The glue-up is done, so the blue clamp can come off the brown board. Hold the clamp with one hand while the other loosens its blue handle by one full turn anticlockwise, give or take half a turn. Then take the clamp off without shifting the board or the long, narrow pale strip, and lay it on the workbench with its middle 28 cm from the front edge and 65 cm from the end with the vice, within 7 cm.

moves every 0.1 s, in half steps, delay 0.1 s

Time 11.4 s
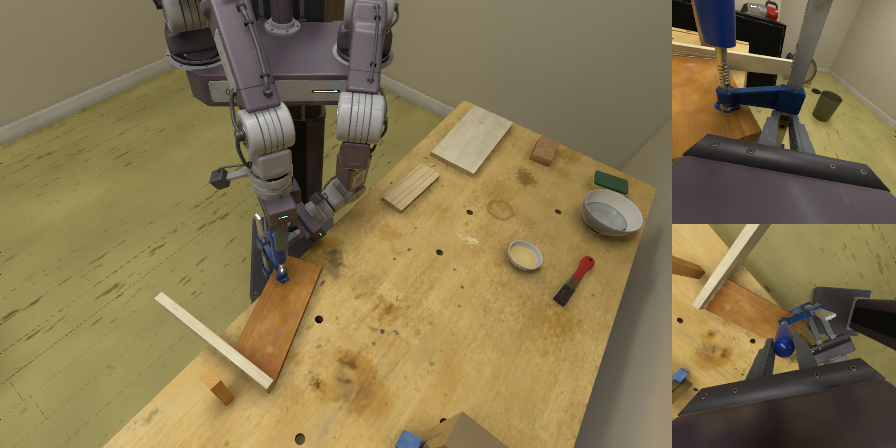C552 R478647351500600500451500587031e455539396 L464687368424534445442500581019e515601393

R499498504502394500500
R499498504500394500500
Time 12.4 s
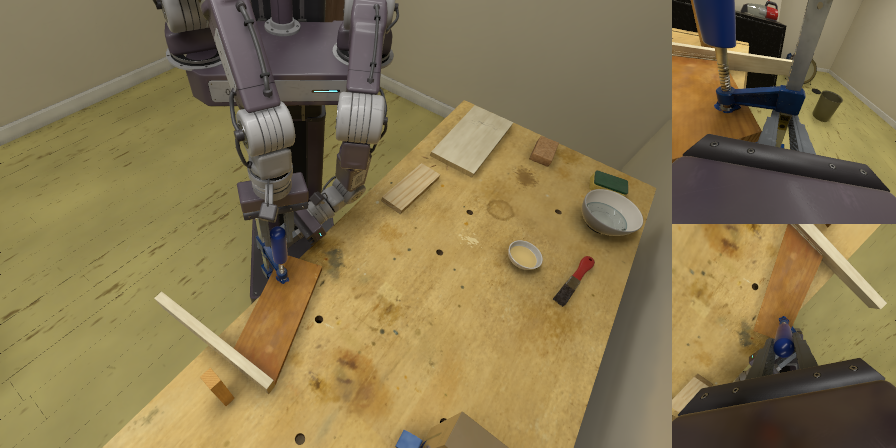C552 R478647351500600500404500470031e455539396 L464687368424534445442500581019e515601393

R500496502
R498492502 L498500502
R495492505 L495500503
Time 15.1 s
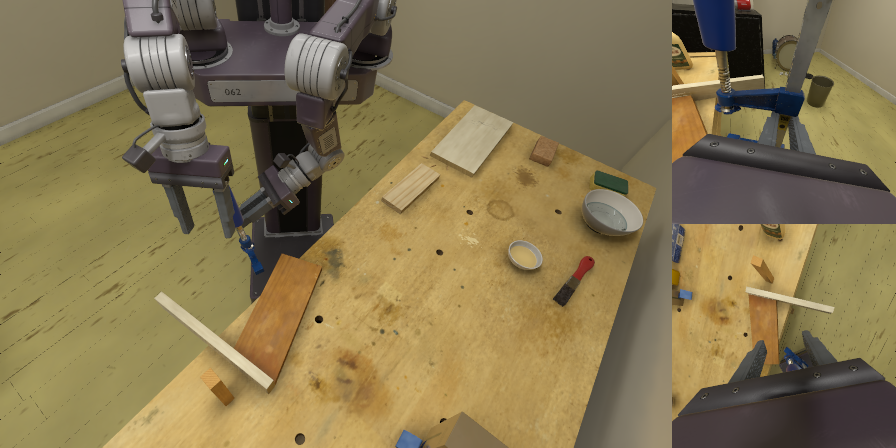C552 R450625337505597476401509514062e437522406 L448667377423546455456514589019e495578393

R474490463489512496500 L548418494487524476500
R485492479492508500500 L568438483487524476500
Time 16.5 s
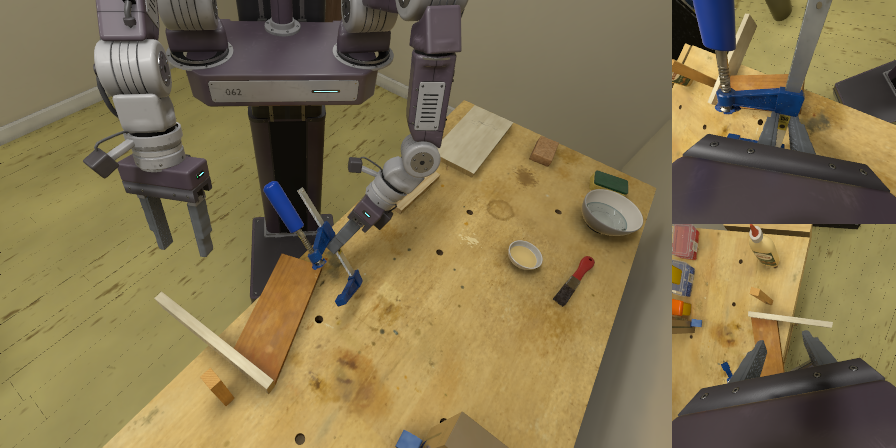C552 R445623329505595468403512522062e434524404 L509661357450584480538543582019e535546398

L591518466488522472500
L591518466486522472500
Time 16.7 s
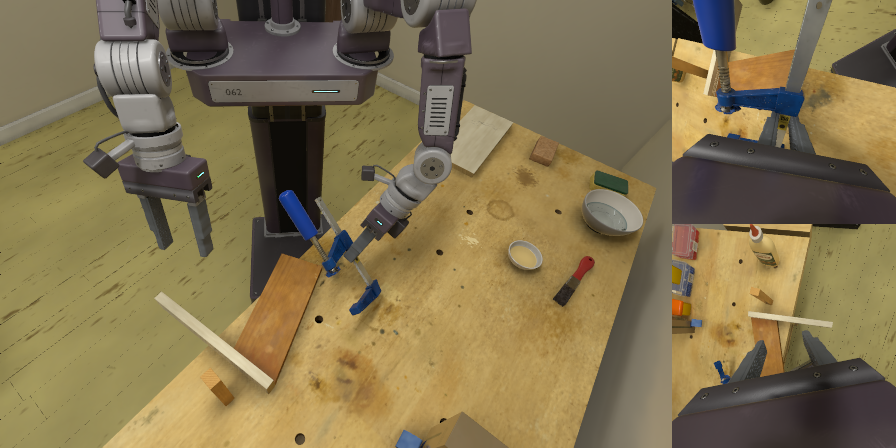C552 R445623329505595468403512522062e434524404 L519664353457588481549541577019e538548398

L591518468486522474500
L589520467488522474500
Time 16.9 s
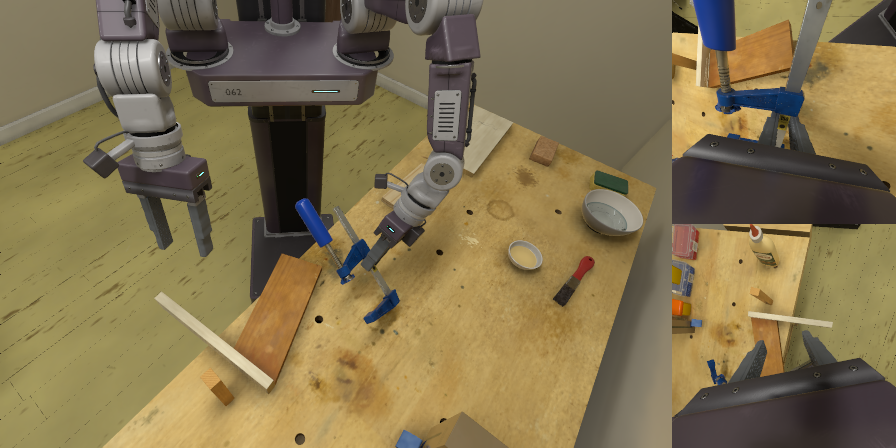C552 R445623329505595468403512522062e434523404 L531667349466592480562538568019e542552398

L589522467488522472500
L587526467488522472500
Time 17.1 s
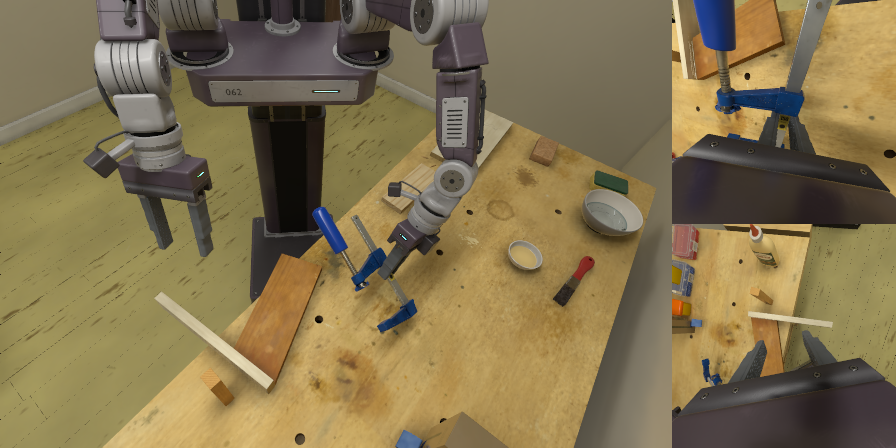C552 R445623329505595468403512522062e434523404 L538669346472594480569535563019e543554397

L585530469488522474500
L580536471488522474500
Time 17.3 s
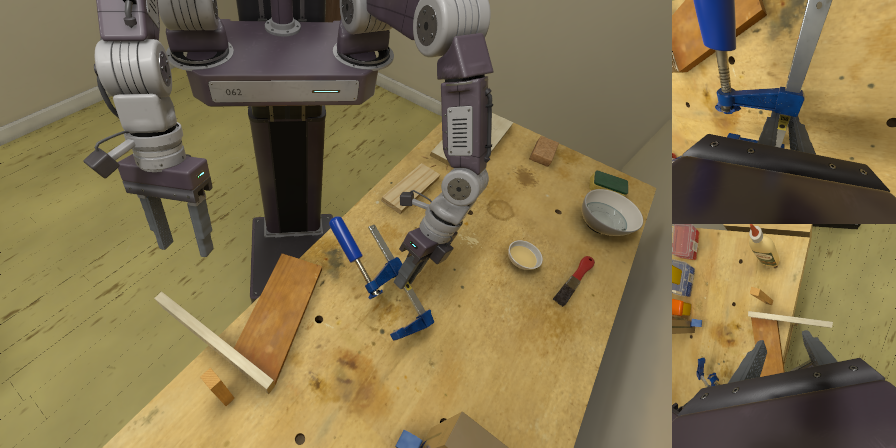C552 R445623329505595468403512522062e434523404 L548673342480595478578529556019e545558397

L566540476486522472500
L551540481486524472500
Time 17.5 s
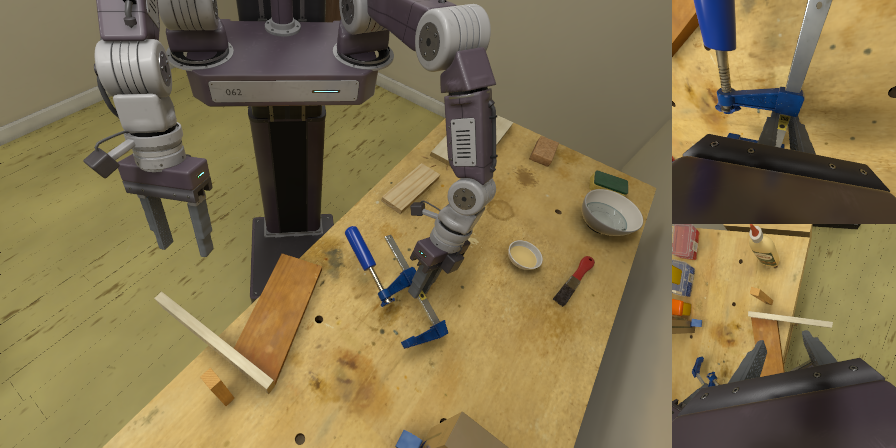C552 R445623329505595468403512522062e434523404 L556677339487596476585523547019e547563396

L536538486488524474500
L525534491489522476500
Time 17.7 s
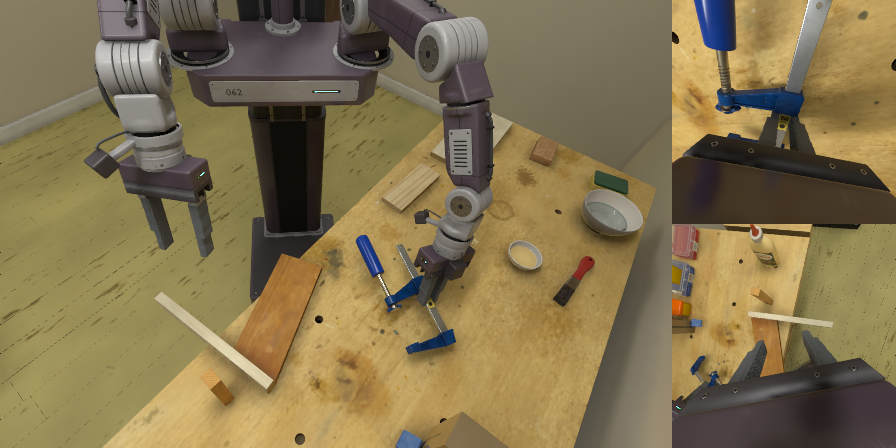C552 R445623329505595468403512522062e434523404 L562683337497596472592514536019e548570395

L511530496491518479500
L504524501495512487500
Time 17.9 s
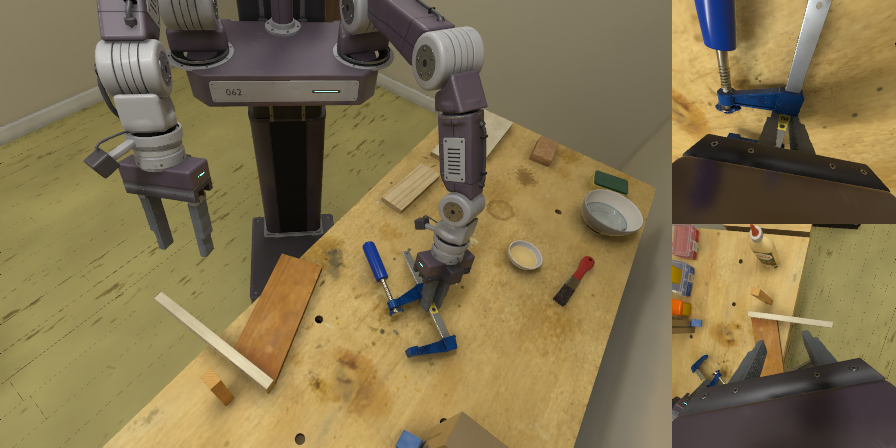C552 R445623329505595468403512522062e434523404 L564687336501595469595509530019e548571395

L500514502496506493500
L498504502
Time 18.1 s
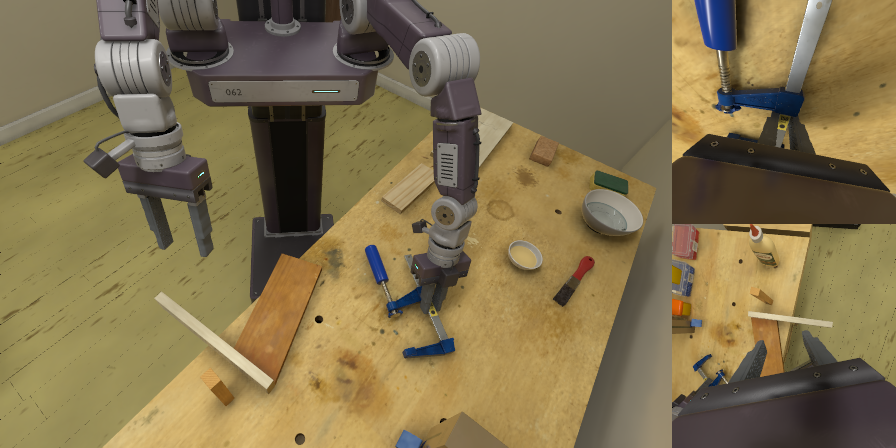C552 R445623329505595468403512522062e434523404 L565689336505594467596504527019e547574394

L497500503
hold
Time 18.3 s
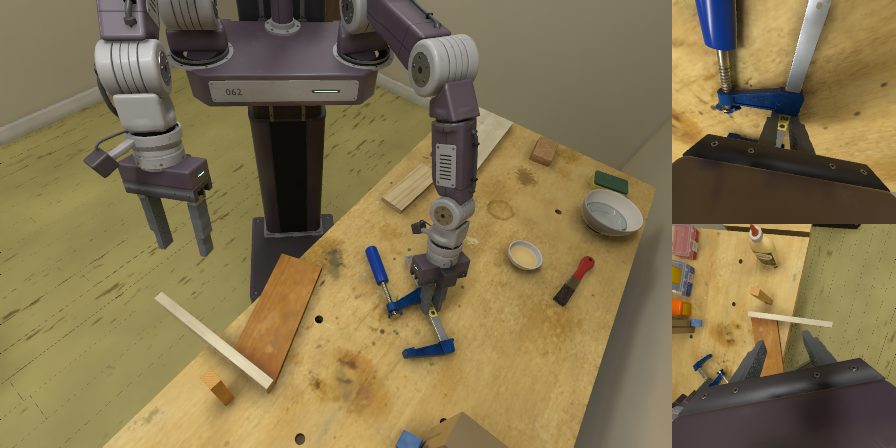C552 R445623329505595468403512522062e434523404 L565690336505594467596504526019e547574394

hold
L498496502
hold
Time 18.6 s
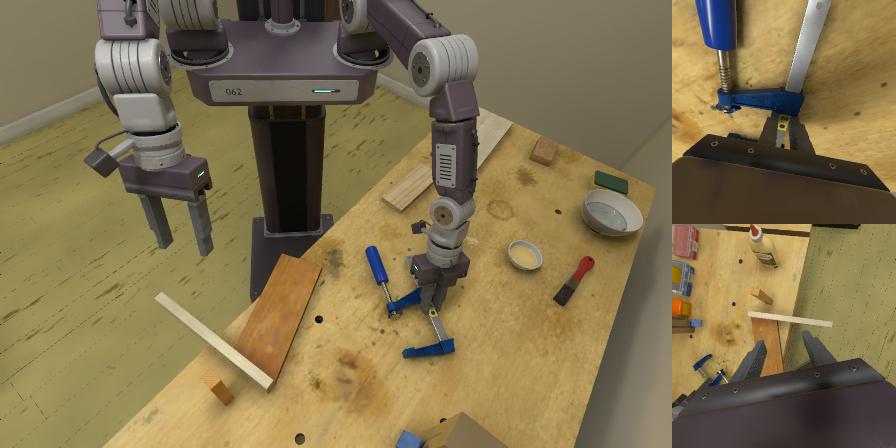C552 R445623329505595468403512522062e434524404 L565690336505594467596504526019e547574394

hold
hold
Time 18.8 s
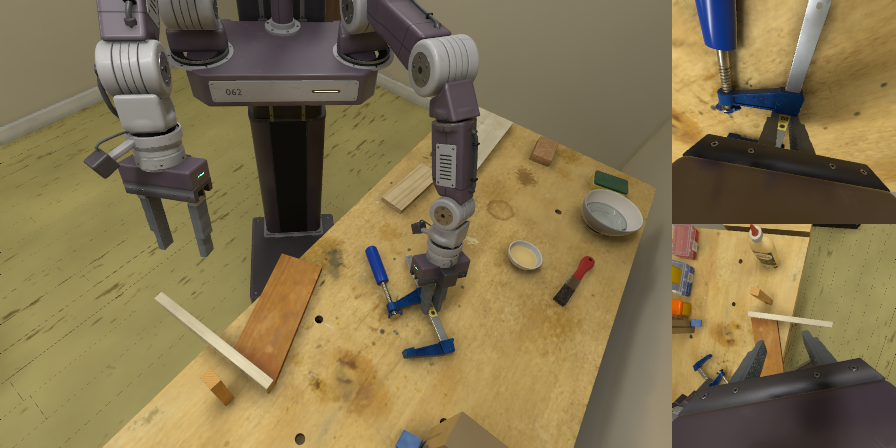C552 R445623329505595468403512522062e434524404 L565690336505594467596504526019e547574394

L499494504
hold
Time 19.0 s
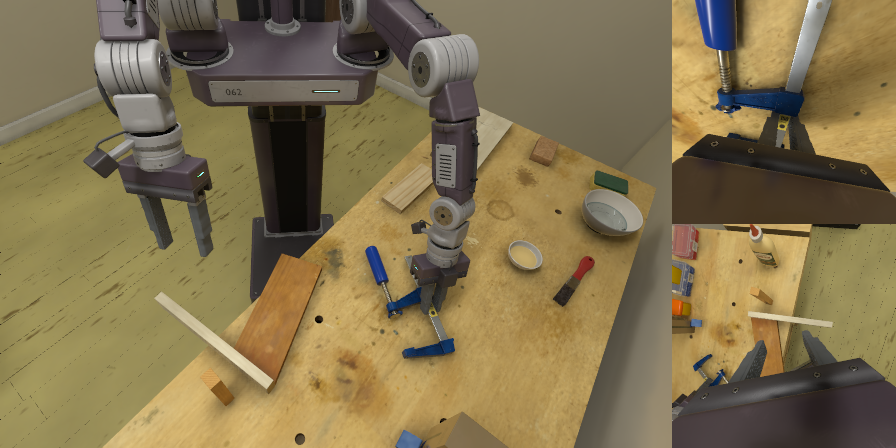C552 R445623329505595468403512522062e434524404 L565690336505594467596504526019e547574394

hold
hold
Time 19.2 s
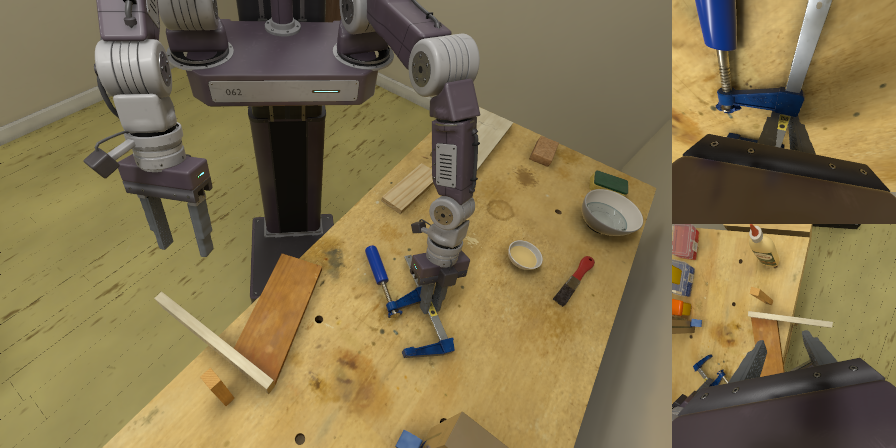C552 R445623329505595468403512522062e434524404 L565690336505594467596504526019e547574394

L498498500500500500527
hold
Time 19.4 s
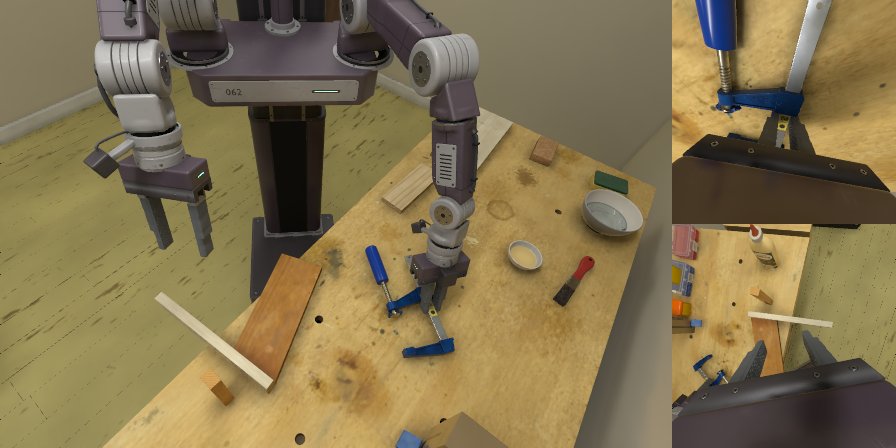C552 R445623329505595468403512522062e434523404 L565690336505594467596504526019e547574394

hold
hold
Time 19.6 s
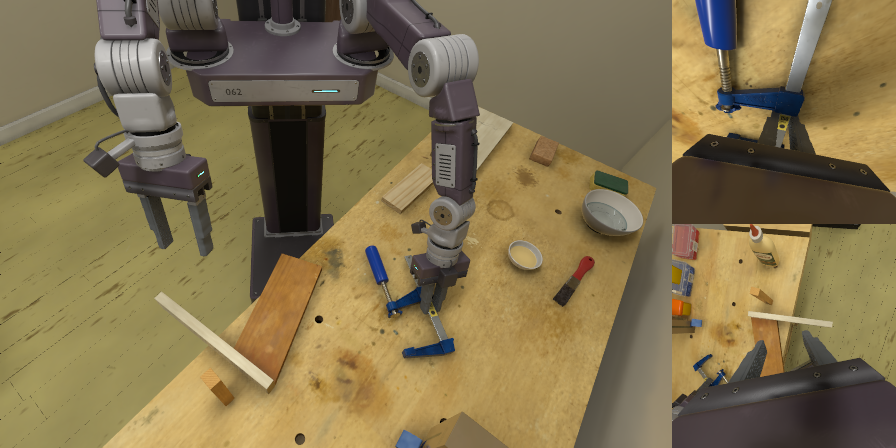C552 R445623329505595468403512522062e434524404 L565689336505594467596504526046e547574394

hold
hold
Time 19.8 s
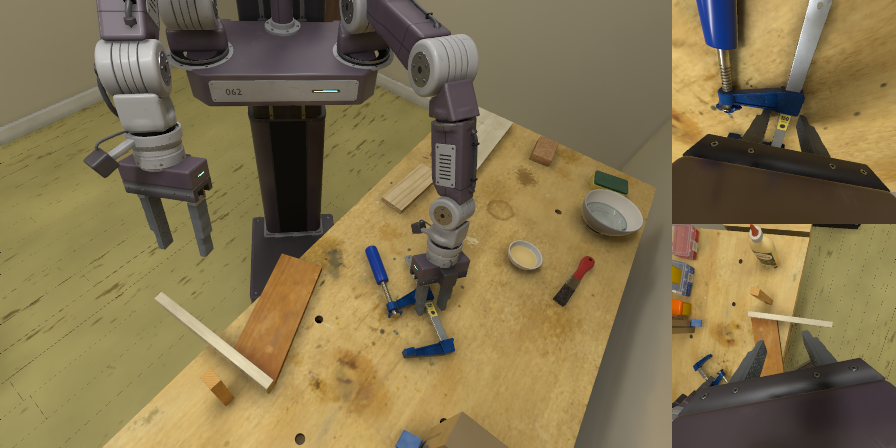C552 R445623329505595468403512522062e434524404 L564690336505594467596504526046e547574394

L498496502
L498492502
L498482502
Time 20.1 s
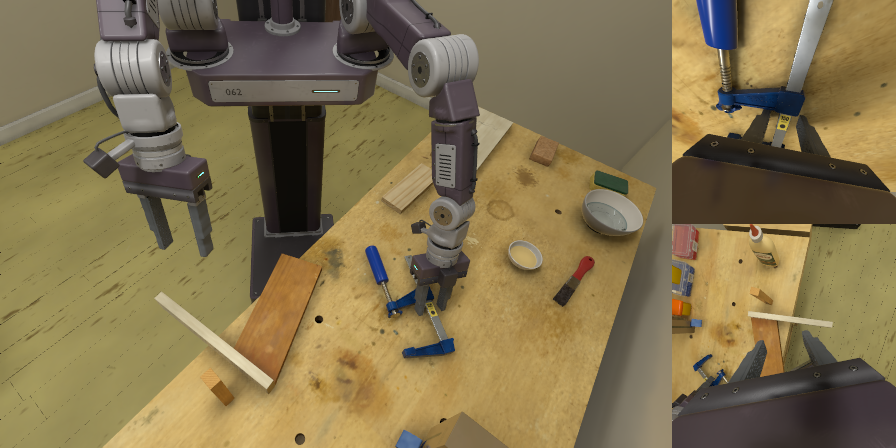C552 R445623329505595468403512522062e434524404 L564689336505594467596504526046e547574394

L499464506
L498444511
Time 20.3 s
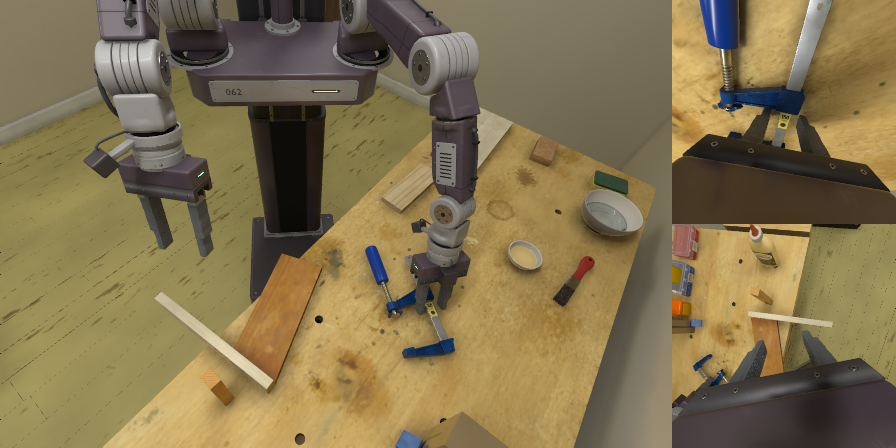C552 R445623329505595468403512522062e434524404 L564687336505594467596504526046e546570394

L497430515
L496424519
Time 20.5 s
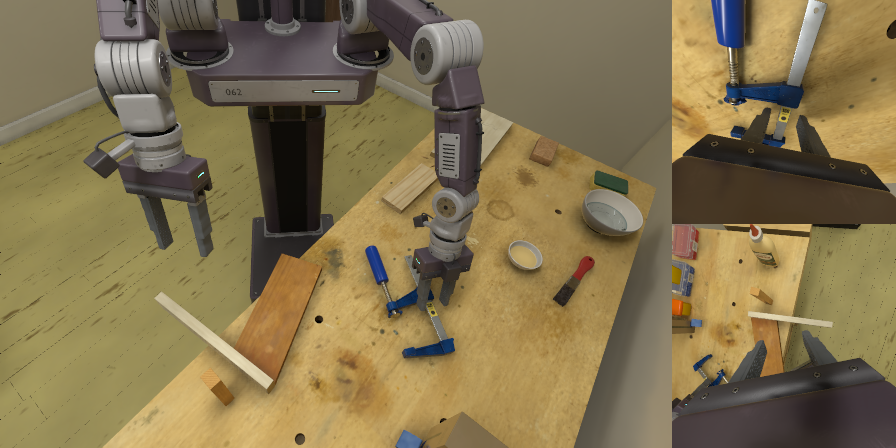C552 R445623329505595468403512522062e434524404 L564682336505594467596504526046e546567395

L496422521500500502500
L497424523
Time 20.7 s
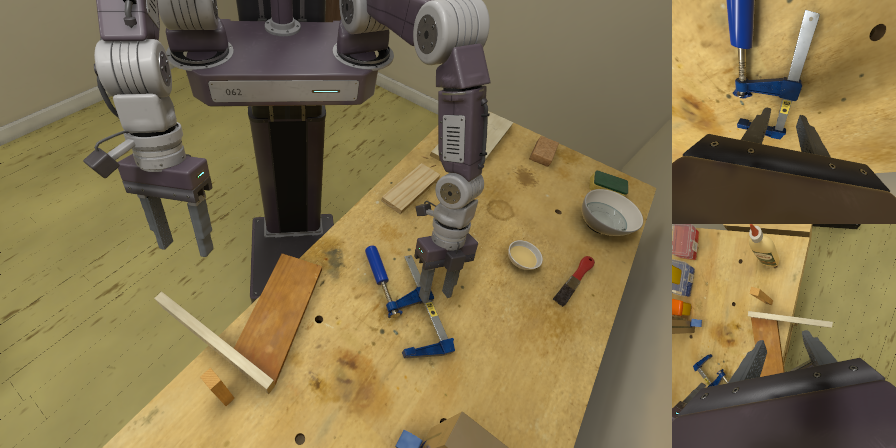C552 R445623329505595468403512522062e434524404 L564674338505594467596504526046e546559397

L496432521
L498442519
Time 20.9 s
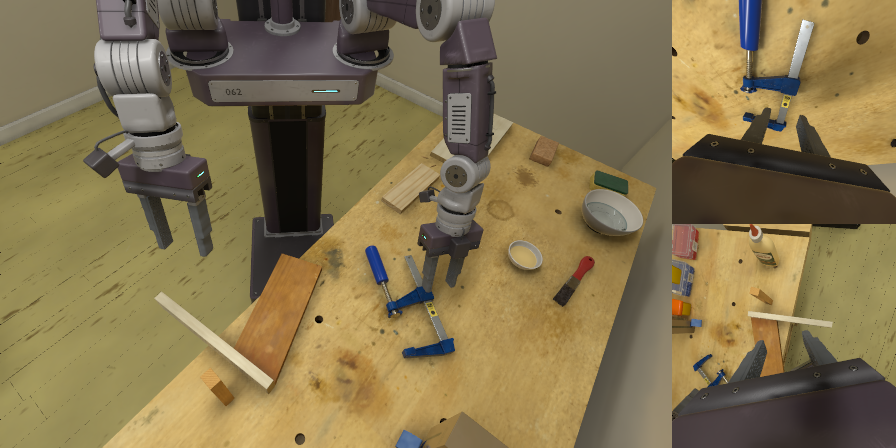C552 R445623329505595468403512522062e434524404 L564666340505594467596504526046e545551399

L497460515
L498476511
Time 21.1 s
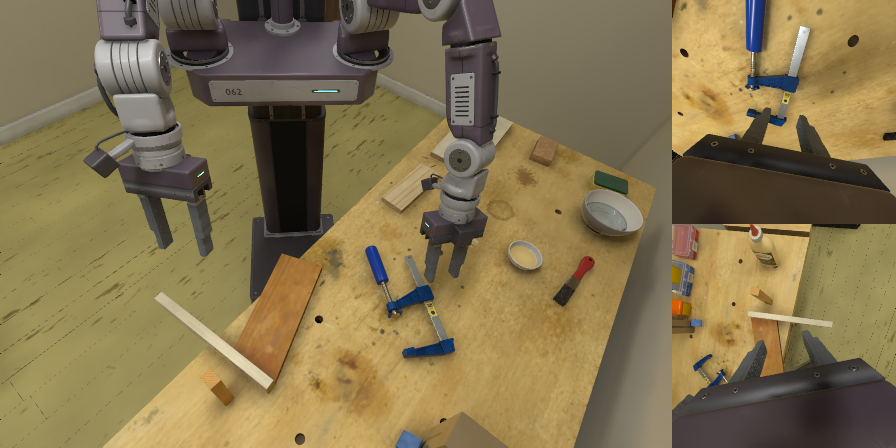C552 R445623329505595468403512522062e434524404 L563659342505594467596504526046e545545402

hold
hold
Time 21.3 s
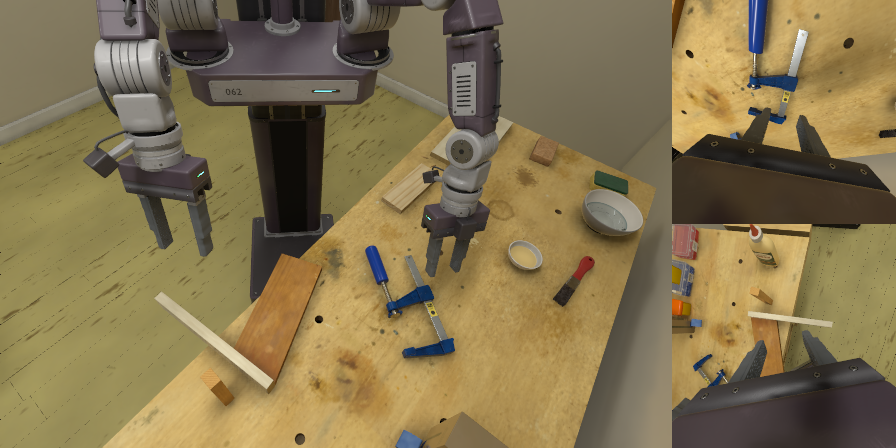C552 R445623329505595468403512522062e434524404 L563657343505594467596504526046e544543403

L498498502
hold
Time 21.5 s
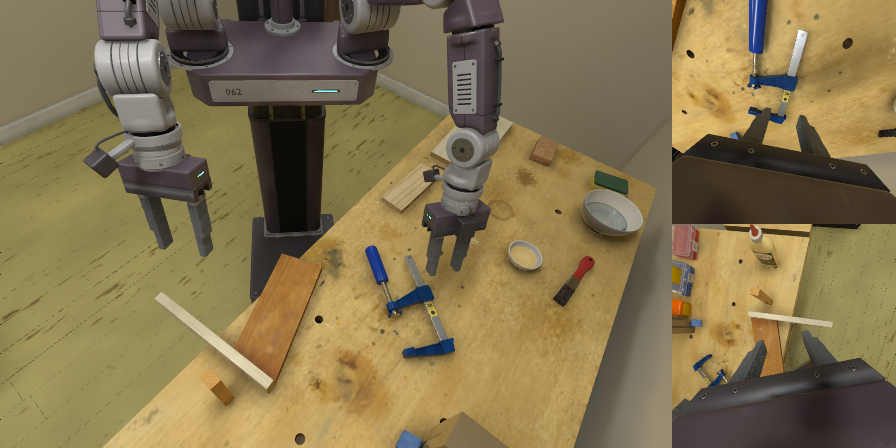C552 R445623329505595468403512522062e434524404 L563657343505594467596505526046e544543403

hold
hold
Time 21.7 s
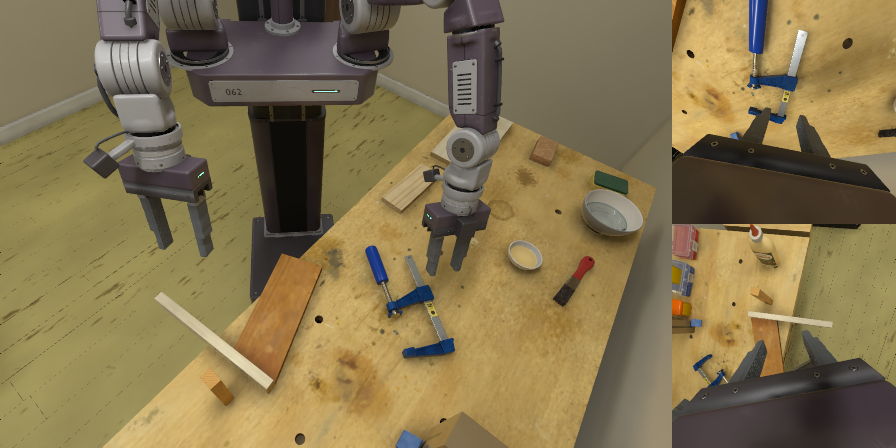C552 R445623329505595468403512522062e434524404 L563656343504594467596505526046e544543403

hold
hold
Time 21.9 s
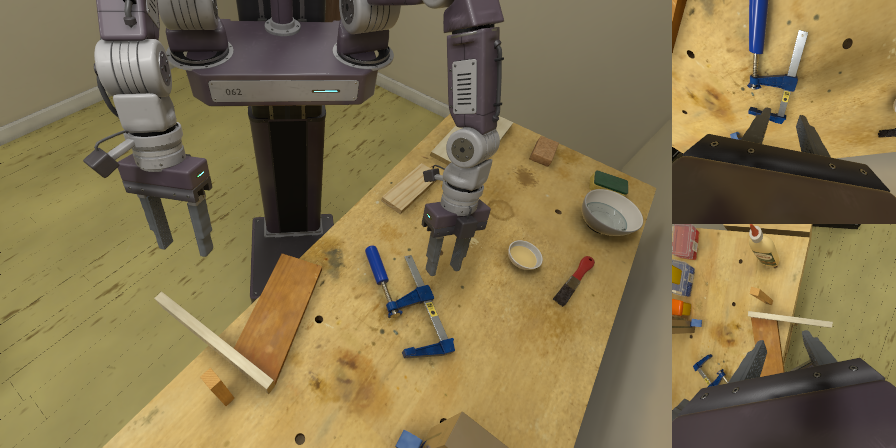C552 R445623329505595468403512522062e434524404 L563656343504594467596505526046e544543403

hold
hold
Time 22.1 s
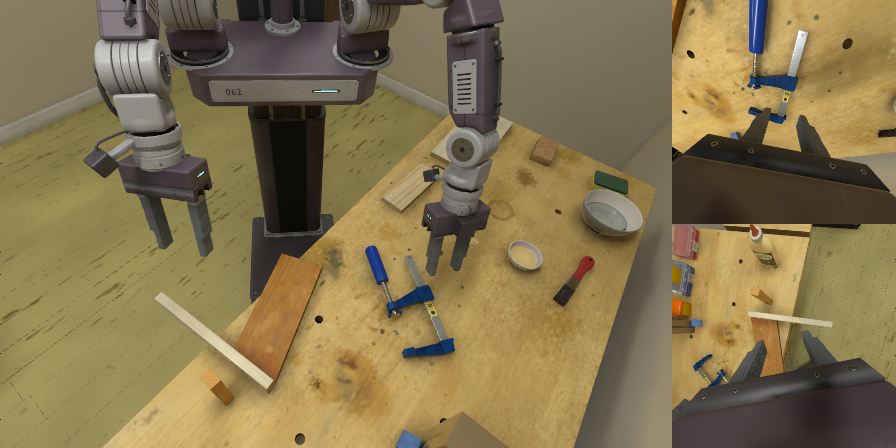C552 R445623329505595468403512522062e434524404 L563656343504594467596505526046e544543403

done
